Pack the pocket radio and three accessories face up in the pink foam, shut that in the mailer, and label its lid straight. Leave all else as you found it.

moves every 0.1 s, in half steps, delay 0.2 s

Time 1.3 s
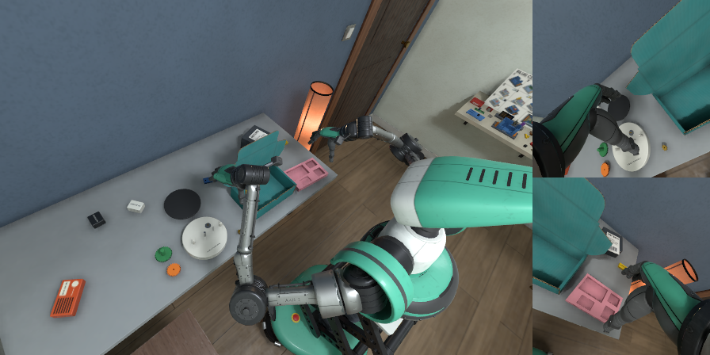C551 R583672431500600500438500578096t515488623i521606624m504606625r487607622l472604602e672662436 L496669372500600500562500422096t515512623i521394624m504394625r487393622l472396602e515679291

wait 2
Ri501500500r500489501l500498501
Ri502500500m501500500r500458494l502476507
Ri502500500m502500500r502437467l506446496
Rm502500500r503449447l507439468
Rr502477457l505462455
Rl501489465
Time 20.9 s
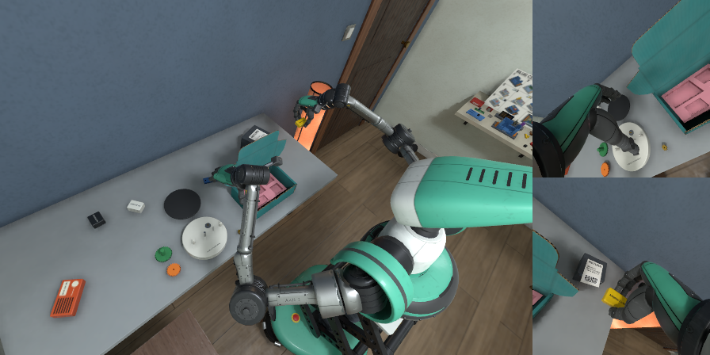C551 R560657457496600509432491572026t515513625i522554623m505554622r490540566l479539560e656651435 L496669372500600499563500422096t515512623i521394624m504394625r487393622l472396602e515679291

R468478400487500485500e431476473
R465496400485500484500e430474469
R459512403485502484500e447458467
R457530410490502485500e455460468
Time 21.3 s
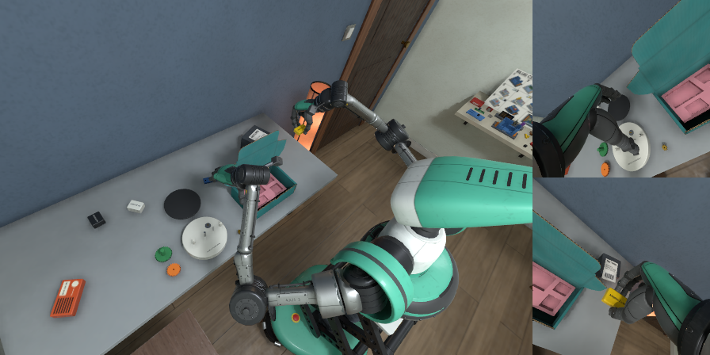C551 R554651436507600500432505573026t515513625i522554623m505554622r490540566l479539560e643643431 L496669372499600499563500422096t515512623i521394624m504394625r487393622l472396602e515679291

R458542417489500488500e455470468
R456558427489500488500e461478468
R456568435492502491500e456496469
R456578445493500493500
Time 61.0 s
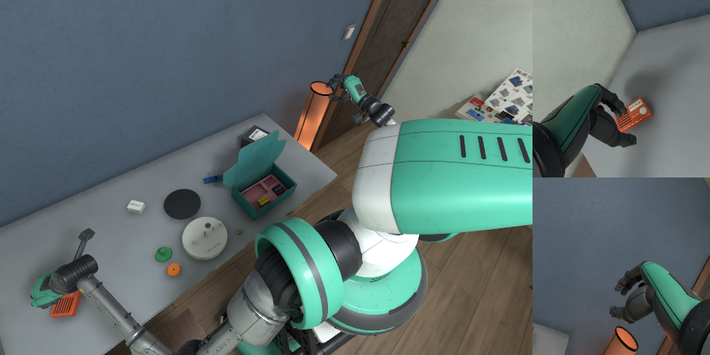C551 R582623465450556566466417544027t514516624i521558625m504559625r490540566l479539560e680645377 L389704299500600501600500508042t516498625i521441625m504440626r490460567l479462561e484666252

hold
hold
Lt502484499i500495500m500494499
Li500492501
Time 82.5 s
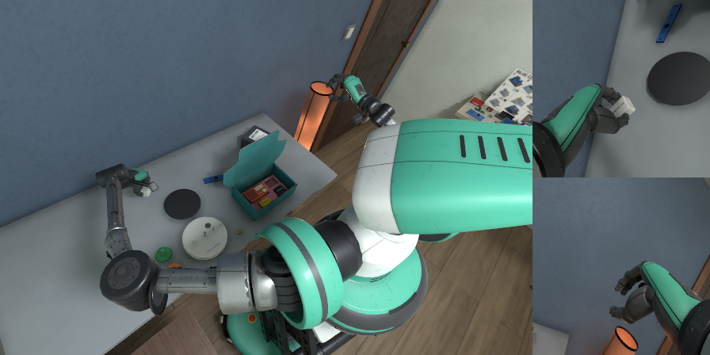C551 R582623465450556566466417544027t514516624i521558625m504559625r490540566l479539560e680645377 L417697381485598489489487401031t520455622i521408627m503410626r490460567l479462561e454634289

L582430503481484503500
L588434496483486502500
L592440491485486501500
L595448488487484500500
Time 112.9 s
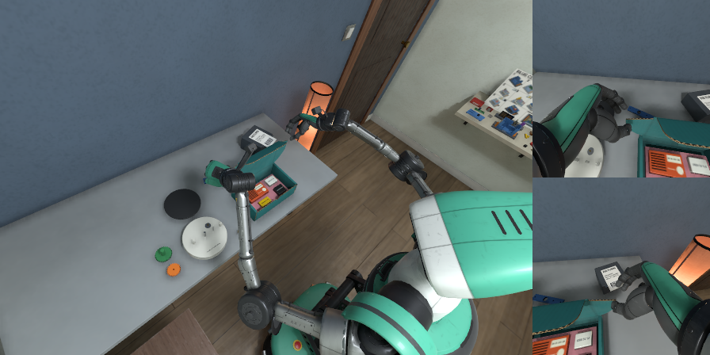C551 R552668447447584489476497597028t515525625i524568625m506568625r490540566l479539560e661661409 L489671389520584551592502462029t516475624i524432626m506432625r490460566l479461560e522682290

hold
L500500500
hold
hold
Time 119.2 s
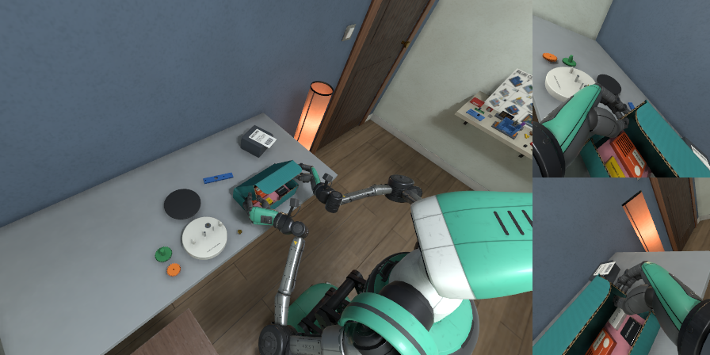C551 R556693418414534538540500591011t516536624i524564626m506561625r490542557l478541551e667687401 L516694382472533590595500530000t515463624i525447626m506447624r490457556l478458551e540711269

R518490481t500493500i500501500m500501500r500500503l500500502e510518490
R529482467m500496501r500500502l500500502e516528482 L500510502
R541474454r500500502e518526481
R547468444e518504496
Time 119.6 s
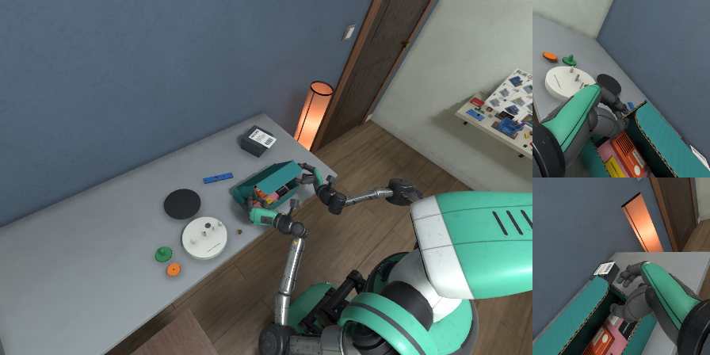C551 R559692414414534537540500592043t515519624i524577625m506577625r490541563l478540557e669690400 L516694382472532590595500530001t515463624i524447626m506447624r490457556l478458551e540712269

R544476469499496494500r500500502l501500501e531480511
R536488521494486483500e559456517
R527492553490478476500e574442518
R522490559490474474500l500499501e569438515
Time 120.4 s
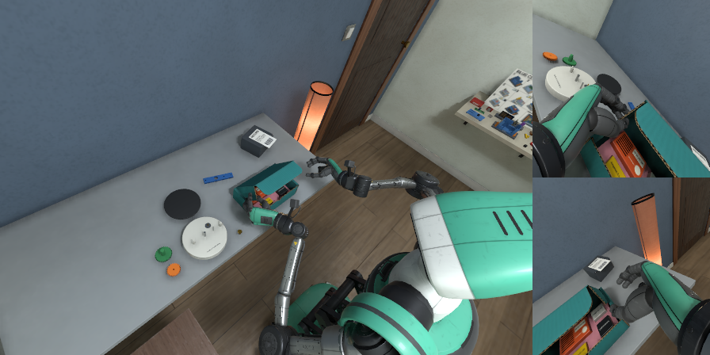C551 R573684416418555516519500598042t515518624i524575625m506576625r490541566l478539560e687679402 L516695382472532590596500530001t515463624i524447626m506447624r490457556l478458551e540712269

R471454507494474473500 Li497515494
R460450497496474472500
R452450488498474472500
R449450483500474473500 Li497513494m500501499
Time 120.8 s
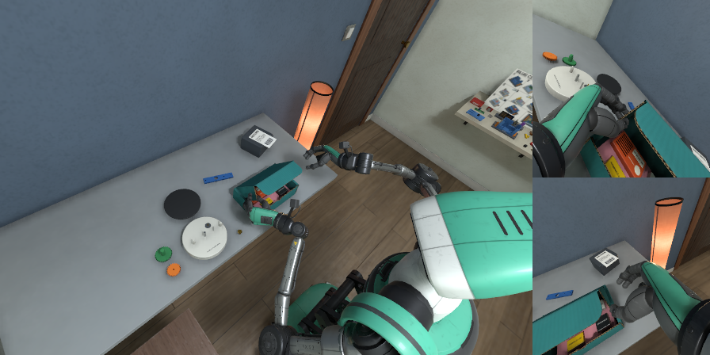C551 R569676418428570500503502600042t515518624i524575625m506576625r490541566l478539560e682673405 L516695382472532590596500530001t515463624i523447626m506447625r490457556l478458551e540712269

R446454478500474473500e416458509
R442456472502474473500
R439460469504474474500
R439466465504474474500
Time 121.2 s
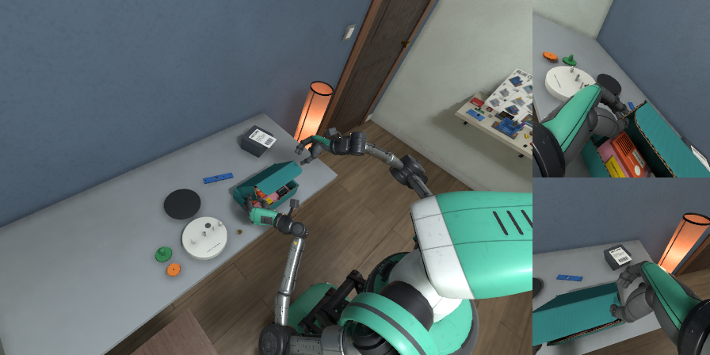C551 R558665413448584486481505598042t515518624i524575625m506576625r490541566l478539560e665666408 L516695382472532590595500530001t515463624i523447626m506447624r490457556l478458551e540712269

R438476463506474474500
R438486461509474475500
R438498461511474477500
R440504460511474477500
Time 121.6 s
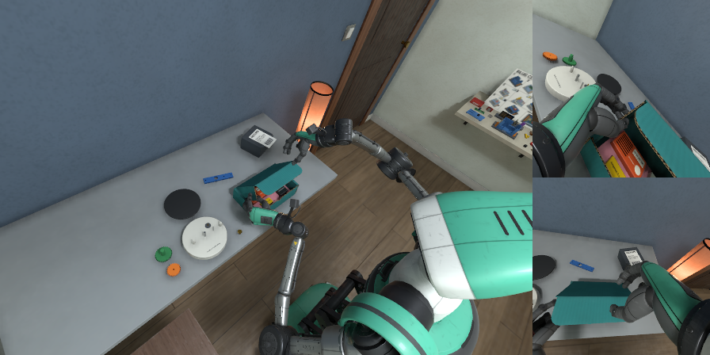C551 R545659405470593481463507593042t515518624i524575625m506576625r490541566l478539560e645656406 L516695382472532590596500530001t515463624i523447626m506447624r490457556l478458551e540711269

R444518460512474479500
R448540463514474480500
R453552466516476482500e459496473 Li497514494m500500501
R458552469517478484500
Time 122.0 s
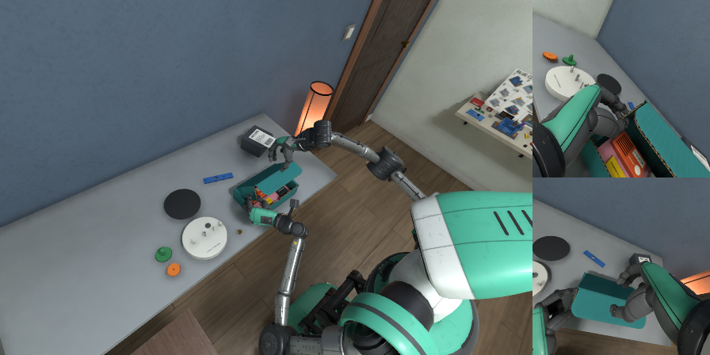C551 R533662396490598485446507584042t515518624i524575625m506576625r490541566l478539560e629650399 L516695382472532590596500530001t515463624i523447626m506447624r490457556l478458551e540711269

R468542477511482487500
R480524486506488492500
R492512494
hold
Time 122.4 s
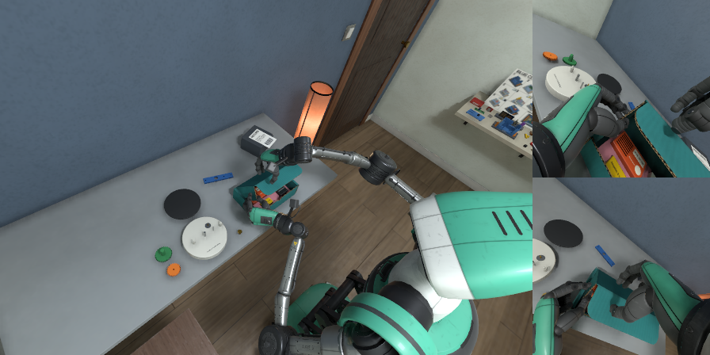C551 R526672391504600495435507576042t515518624i524575625m506576625r490541566l478539560e620649392 L516695382472532590596500530001t515463624i525447626m506447625r490457556l478458551e540712269

R500502500
hold
hold
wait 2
R502514500 Lt499490497i497510496
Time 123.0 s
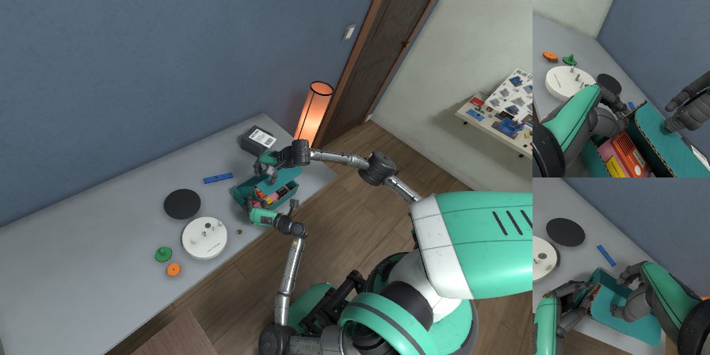C551 R525673390504600495434506575042t515518624i524575625m506576625r490541566l478539560e619650392 L516695382472532590595500530001t515463624i525447626m506447625r490457556l478458551e540712269

R503526497 Lt500496499i499503499
R503524497 Lt500501500i500499500m500499500
R502516498 Lt500501500i500499500m500498500
R500512500 Lt500501500i500498500m500497500
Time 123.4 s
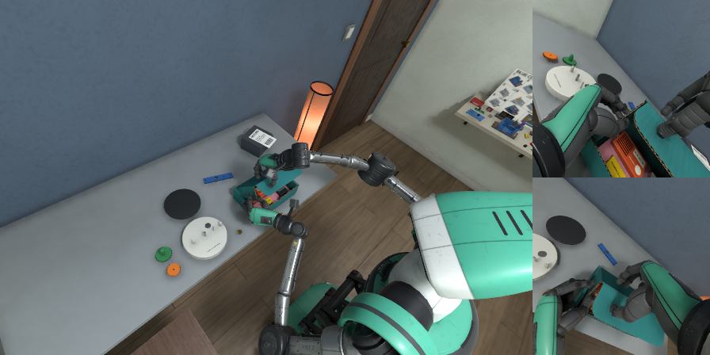C551 R526676390504600495434506575042t515519624i524575625m506576625r490541566l478539560e620652392 L516695382472533590596500530002t516464624i525447626m506447626r490457556l478458551e540712269

R500510500 Lt500502500i500498500m500497500
R500508500 Lt500506500i500493500m500493500r500501501l500501501
R500504500502500500500 Lt500512500i499486499m500488500r500502504l500500503
Lt500516500i499481499m500484500l500501503
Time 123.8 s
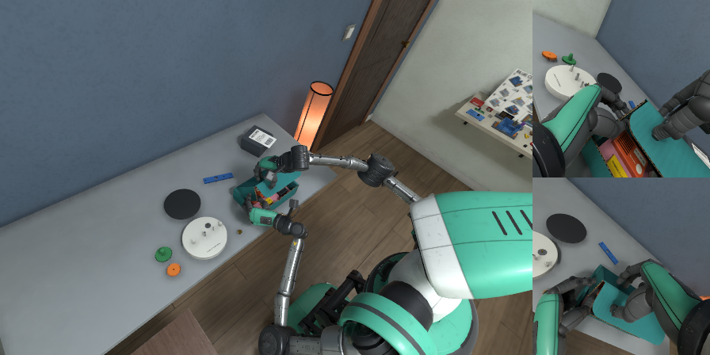C551 R526678390504600495434506575042t515519624i524575625m506576625r490541566l478539560e620653393 L516696382473533590596500529008t515466624i525444626m506443625r490457556l478458551e540712269

L500498500t500518500i499482499m500483500r500501507l501502506
L505496495t500518500i499483500m500482500
L511492487t500512500r500500504l500500503
L521486475t500505500r500500502l500500502e498498484
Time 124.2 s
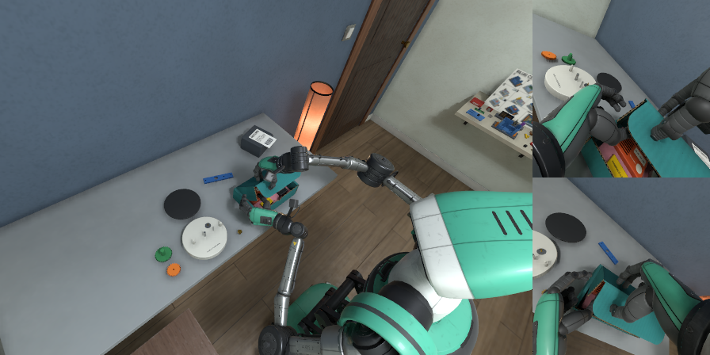C551 R526679390504600496434506575042t515518624i524575625m506576625r490541566l478539560e620653393 L516696382473533590596500529046t515484624i524423625m506424626r490459562l478460556e540712269

L530480462e499498478
L542476451r500500501e502502475
L544476449498502500500e502504475
L523486466486508501500e489492478
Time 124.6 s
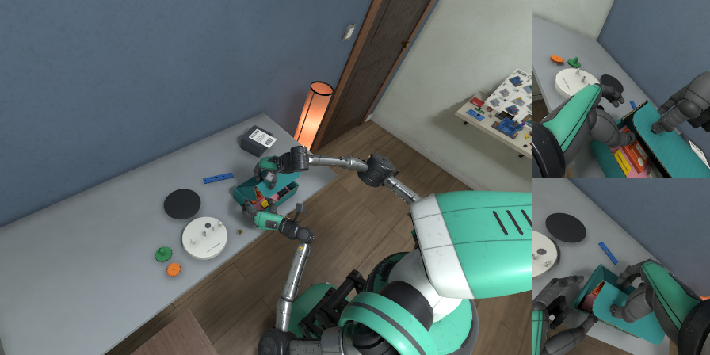C551 R526679390504600496434506575042t515518624i524575625m506576625r490541566l478539560e620653393 L520693377473533590596500528063t515492624i523415625m506415625r490459565l478461559e540712266

Rt500499501 L497500486474516502500
L485506495470520503500
L483510496470522503500
L481508496470522503500
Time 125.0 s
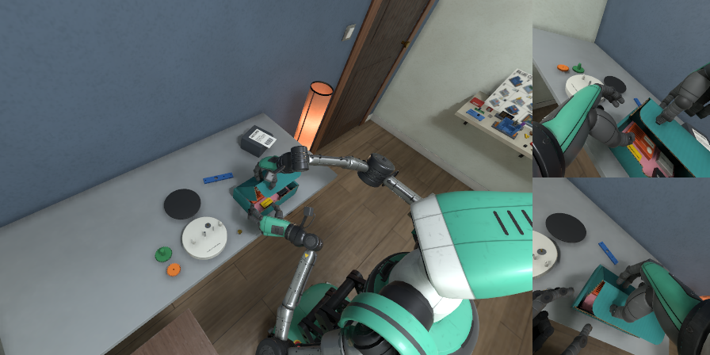C551 R526679390504600496434506575042t515518625i524575625m506576625r490541566l478539560e620653393 L525691369480545587598504520063t515492624i523415625m506415625r490459566l478461559e538710261

L479508499468522503500
L476508501470524505500
Rt500500499 L474510504470524505500
L469510507472524504500
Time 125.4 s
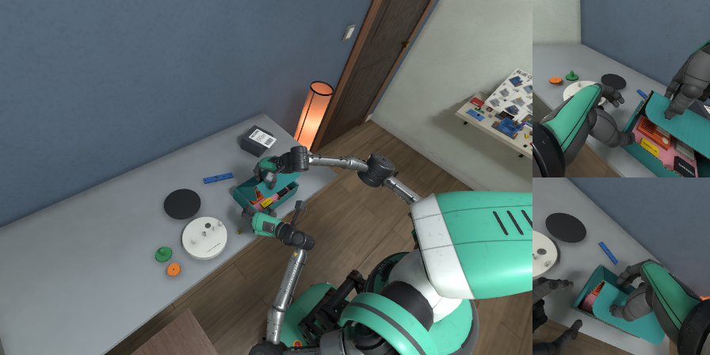C551 R526679390504600496434506575042t515518625i524575625m506576625r490541566l478539560e620653393 L521694369492563577600509502063t515492624i523415625m506415625r490459566l478461559e532704258

L464510514474526504500
L452512523476528503500
L440512532478530503500e474466514
L434512536481532504500e476466520
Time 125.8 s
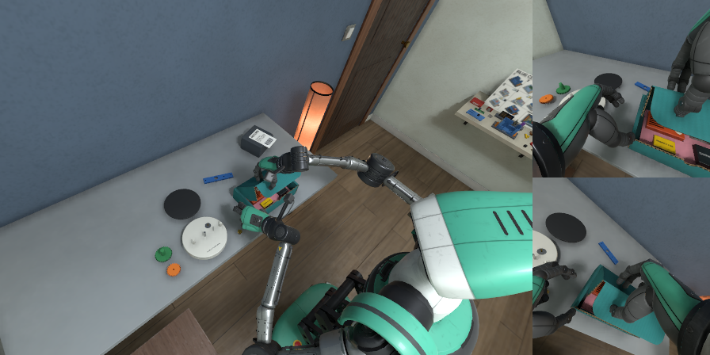C551 R526679390504600496434506575042t515518624i524575625m506576625r490541566l478539560e620653393 L514697370504578563598511481063t515492624i523415625m506415625r490459566l478461559e526698258

L433512538482532504500e480470529
L433512540482532504500
L437512539485534506500
L451512536489534505500
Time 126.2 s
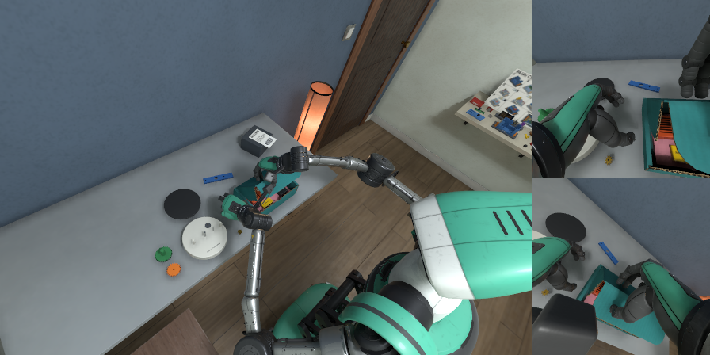C551 R526679390504600496434506575043t515518624i524575625m506576625r490541566l478539560e620653393 L500700378515587547590508457063t515492624i523415625m506415625r490459566l478461559e521691262

L466514532493534506500
Rt500501501 L482512529499536504500
L494510526503538503500
L503510524505536505500
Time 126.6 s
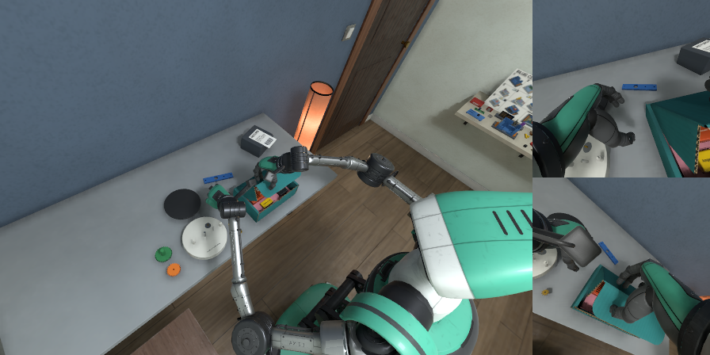C551 R526679390504600496434506575043t515518624i524575625m506576625r490541566l478539560e620653393 L491703385523591535575506434063t515492624i523415625m506415625r490459566l478461559e519686272

Rt500501500 L510510524507536505500
L511510522509536502500
L515508521511536502500
L517508521509536504500
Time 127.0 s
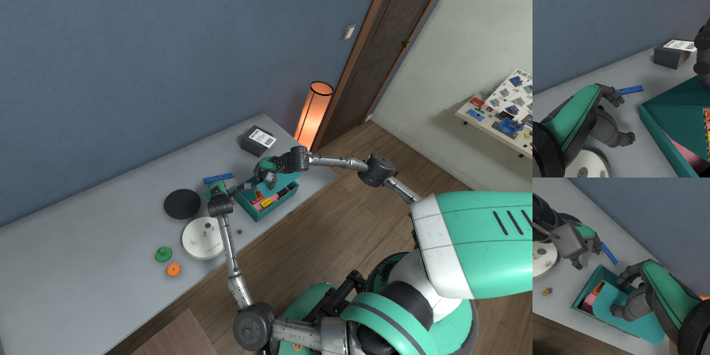C551 R526679390504600496434506575042t515518625i524575625m506576625r490541566l478539560e620653393 L492705390531590531553511416063t515492624i523415625m506415625r490459566l478461559e520685277

L517510521509534502500
L523518521506520501500
L529524520502506502500
Rt500501499 L529524512
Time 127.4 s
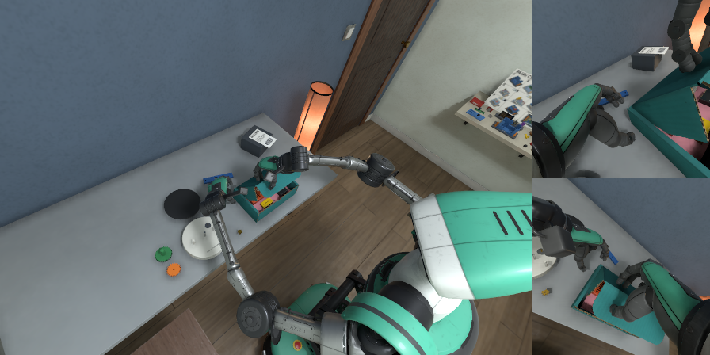C551 R526679390504600496434506575042t515518625i524575625m506576625r490541566l478539560e620653393 L495707394537589528532516407063t515492624i523415625m506415625r490459566l478461559e522685284

L526520504500500500500
L519512496
L514506489
L510502491
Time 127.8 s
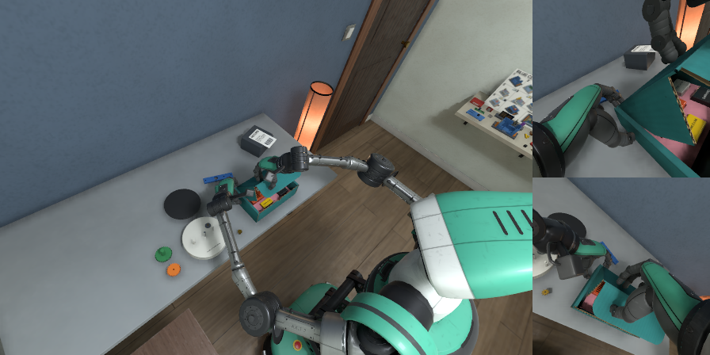C551 R526679390504600496434506575042t515518624i524575625m506576625r490541566l478539560e620653393 L502712397537589528529518406063t515492624i523415625m506415625r490459566l478461559e524688285

hold
Rt501501500
Lt500499500i501502500
R500502500502500502500
R502508498511500512500
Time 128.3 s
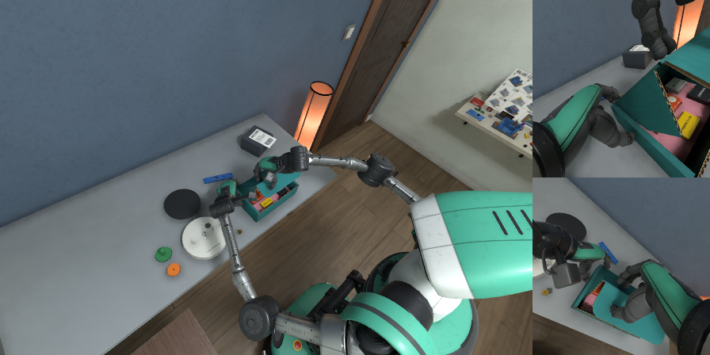C551 R526679390504600496434506575042t515518624i524575625m506576625r490541566l478539560e620653393 L503712395537589528530518406063t515492624i523413625m506415625r490459566l478461559e524690283

R505514495521500520500t501501501 Li501502500
R505520495526500523500
R503524497523500521500t501501501 Lt501499500i501503500
R502528500518500516500
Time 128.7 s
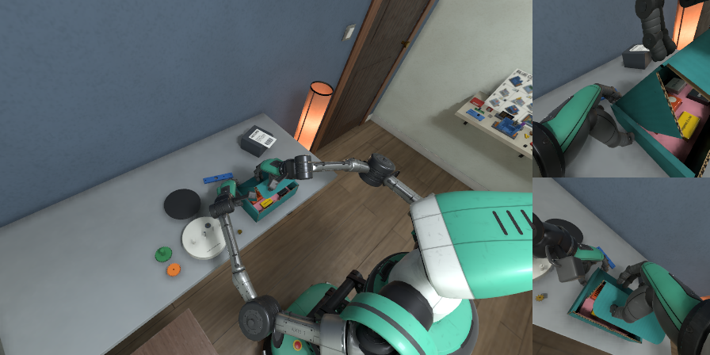C551 R526680390495600506434492575042t515518624i524575625m506576625r490541566l478539560e623655395 L503712395537589528530518406063t514492624i524414625m506415625r490459566l478461559e524690283

R500530500515500511500t501502500e512512508
R497534503e507510505
R495534507500500500500t501503499e504514501
R496534509e500514498 Li500504501
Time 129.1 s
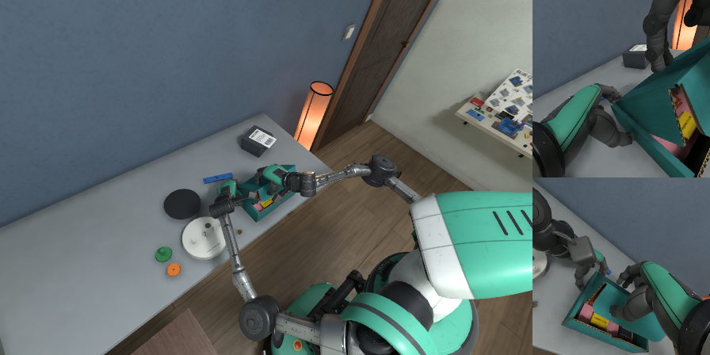C551 R526685389484597519436475573044t515517625i524575625m506576625r490541566l478539560e627658397 L503712395537589528530518406063t515492624i524414625m506415625r490459566l478461559e524690283

R495530507498500498500t502505499e500510498
R497526507498500498500
R497518505498500498500t501506500 Li501505500
R499514504i500498500m500497500r500500499
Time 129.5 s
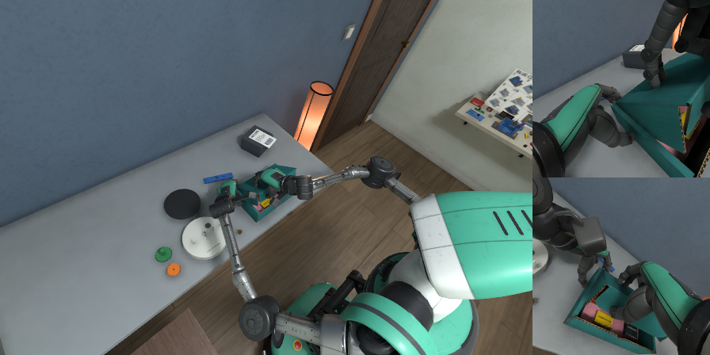C551 R525691390485597517435478573045t515516624i524575625m506576625r490541566l478539560e627661397 L503712395537589528530518406062t515492624i523414626m506415625r490459566l478461559e524690283

R499510504t500512499i499495500m500494499r500500497l501501498 Lt502500501
Rt501519497i499493499m500491498
Rt501516497i499496499m500493498r500500497l501501497 Li500505499
Rt500506499i500499500m500497500r500500497 L502500500t501500500i500502500m500501500
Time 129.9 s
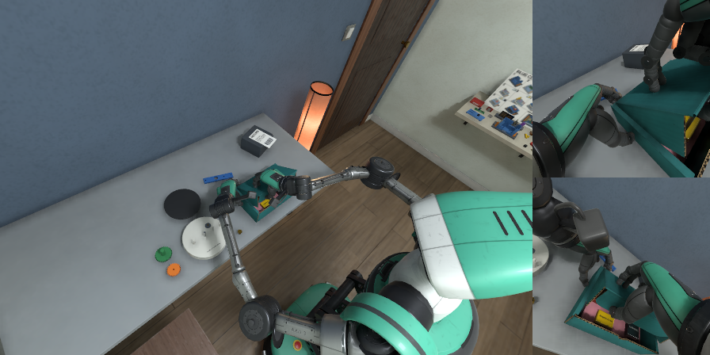C551 R525693390486598516435478573044t515515624i524574625m506576625r490541565l479539559e627661397 L503712395537589528530518406062t515492624i524414626m506415625r490459566l478461559e524690283

Rt500501500l500500498 Lt500493500i500503500m500504500r500500499l501500499
Rr500500497l500500498 Lt500485499i499506500m500507499r500500497l501500497
Rt500501500i500501500m500499500l500500498 Lt501482498i499508500m500508499
Rt500502500m500499500r500501498l500501498 Lt501489499i500507500m500504499r500500497l501500497
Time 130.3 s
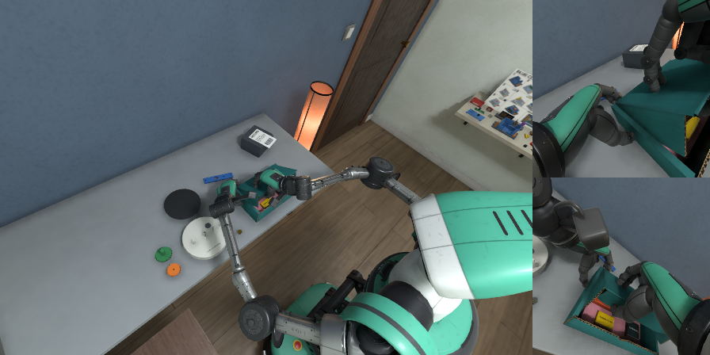C551 R525693391485597517435477573040t515519624i523573625m506574625r490541561l479540556e627662397 L503712395537589528530518406060t515490625i524414626m506417625r490459565l479461559e524689283

Rt500502500i500502500r500501500l500501500 Lt502492499i500510500m500505500r500500497l500500498
Rt500502499m500500501r500500501l500500501 Lt502496500i500508500m500503500l500500498
Rr500500502l501499502 Lt502498500i500507500m500502500r500500497l500500498
Rt501506499i500499500m500499500 Lt503500500i500506500m500501500r500499498l500499498
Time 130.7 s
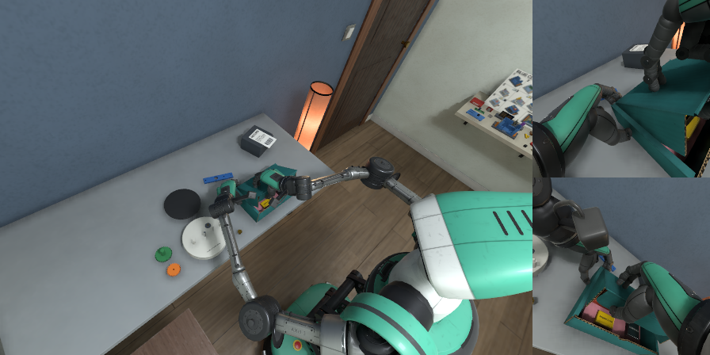C551 R525693391485597517435478573043t515516625i523574625m506575625r490541560l478541554e627662397 L503712395537589528530518406050t513483624i523414626m506421625r490459562l479461555e524689283

Rt501509499i500498500m500497499 Lt502501500i500505500m499500500l500499499
Rr500500499l500500499 Lr499499501l500499501
R502510500502502502500 Lt502501500r499500502l500500502
R507518494505502505500t500507500 Li500504500m501499500r500500503l500501503
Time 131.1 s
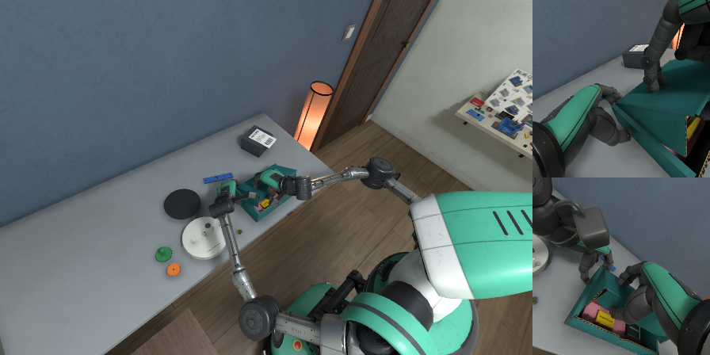C551 R525693391486598517435478573044t515516624i524574625m506576625r490541561l479540556e627662397 L503712395537589528530518406052t513485624i523415626m506422625r490459559l479460553e524689283

R510522490508500506500 Lt502501500r500501503
R510522490505500505500i500498500m500496500 Lt502501500l501500502
R512522489503500503500 Lt502501500r500500502
R511522487505500503500r500501499 Ll500500501
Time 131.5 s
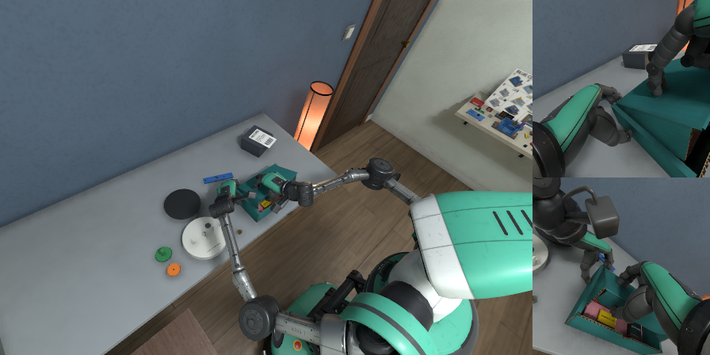C551 R526695389481596521437472572043t515517624i524575625m506577625r490541560l479540555e628663398 L503712395537589528529518406053t513486624i523415626m506421625r490459562l478461556e524689283

R514520482510500508500l500501499 Lr500500501
R521520477515500513500 Lt502500500l500500501
R519520477505500505500r500500499 Lt501503500i500498500m500494500
R511516487487500489500r500500498l500500499 Li500498500m500495500r500500502l500500502
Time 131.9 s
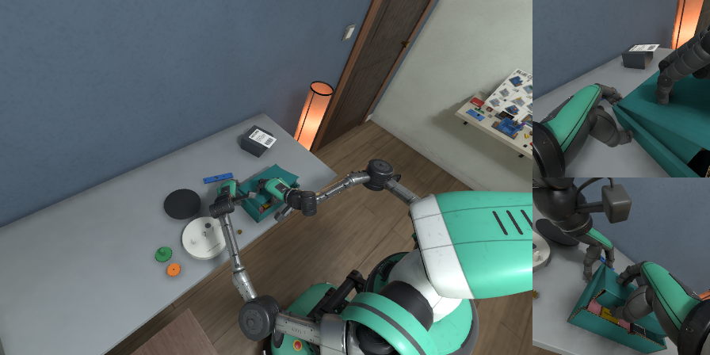C551 R528698387476593528439463570045t515517624i524576626m506579626r490542560l478540554e630665398 L503712395537589528529517406053t514488624i523418626m507421625r490459564l478461557e524690283

R505516495474500477500e493494497 Lt501504500i500497500m500495500
R502516498469500474500e489492496
R502516498471500474500t501508499e488496494
R503522495474498475500t501510498i499495499r500500501l501500500
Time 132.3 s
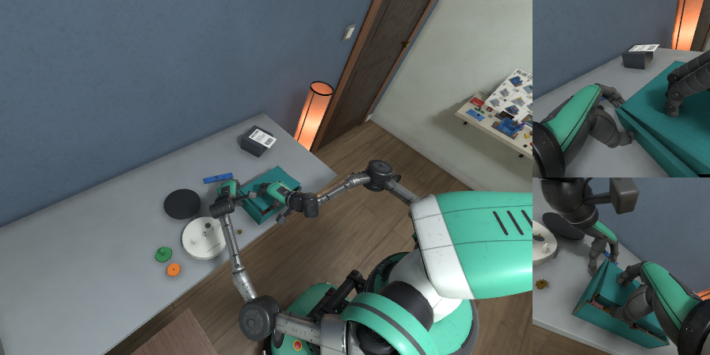C551 R531701384481595522437470572047t515516625i524577626m506580626r490542558l478541553e631666398 L503712395537589528529518406060t514491624i523416626m507416625r490459566l478461559e524690283

R503528495479498480500t501511498i499493499m500490498l501500501
R503534495487500487500t501512498m500489498 Lt500499500
Rt501514498i500491499m500488499r500500501
R505534495t501515498i499490500m500487499l500500501
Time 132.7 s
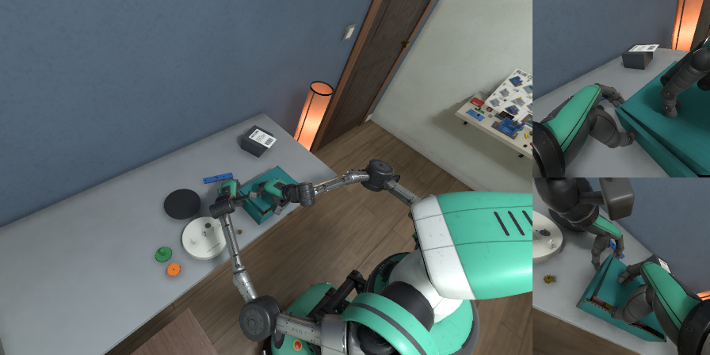C551 R531700384492599508434489575050t515515625i524579625m506582625r490542559l479541553e629665397 L504712395537589528529518406062t515492624i523415626m507415625r490459566l478461560e524690283

Rt501516498
Rt501517497i499489499m500486498
Rt501518497i499488499m500485498
R503524497t501514498i500490500m500487499r500500501
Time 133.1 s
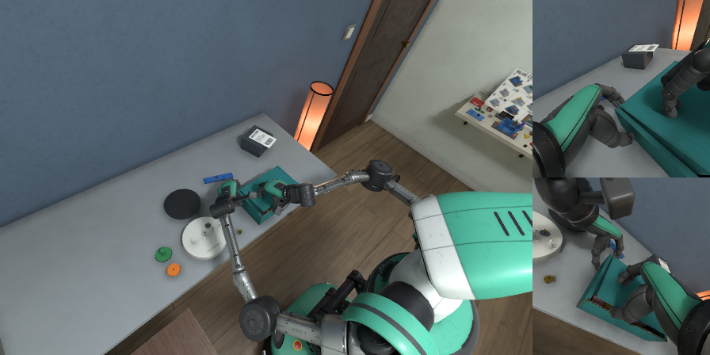C551 R531700384492599509435488575050t515516625i524580625m506582625r490542560l478541554e629665397 L504712395537589528529518406062t515492624i523415626m507415625r490459566l478461560e524690283

R503508495t501503499i500499500m500496500r500499503l500500502
R503498495t500492500i500507500m500505500r500498504l500500503
R503494497492498492500t500488500i500509500m500507500r500498504l500500502
R503492497t500487500i500510500m500508500l500500502
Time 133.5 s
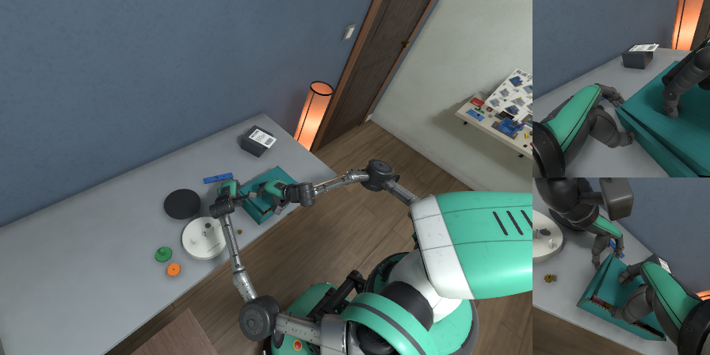C551 R531700384493600508434490575051t515516625i524581626m506583625r490541562l478540556e629665397 L503712395537589528529518406062t515491624i523415626m507415625r490459566l478461560e524690283

R502490498498500498500t500494500i500505500r500500502
R502490498500500502500i500501500m500501500l501499502
R502494498502500502500r500501501
R502496498502500502500i500499500l500499501
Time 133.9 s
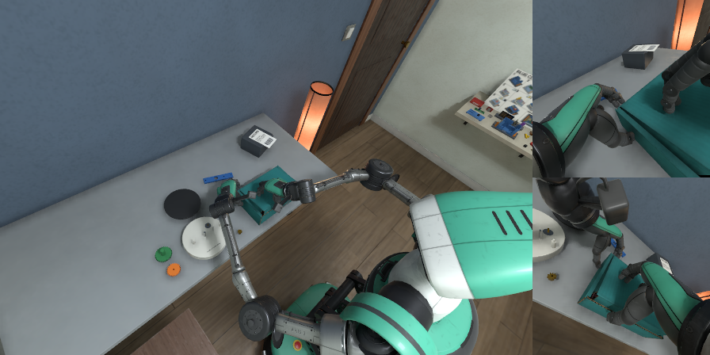C551 R532698383495600505434493574072t515504625i524590626m506591625r490539565l478540558e628664397 L503712395537589528529518406061t515491624i523415626m507415625r490459566l478461560e524690283

R503496497
R503496497
hold
hold
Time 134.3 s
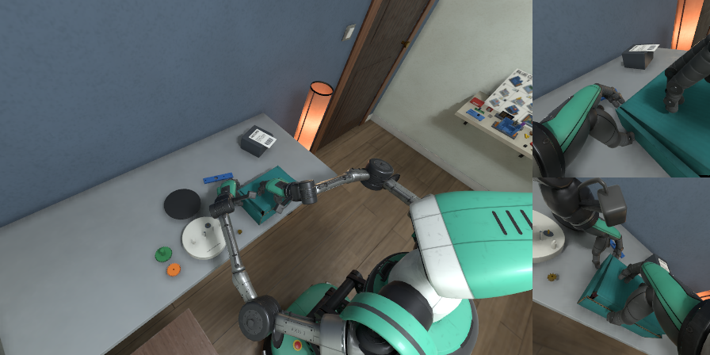C551 R532697383494600507434491574071t515504625i524590626m506590625r490540566l478539559e629664397 L503712395537589528529518406061t515491624i523415626m507415625r490459566l478461560e524690283

R504500499l501500500
R516498490497500497500
R529498483495500495500
R525506484492500494500
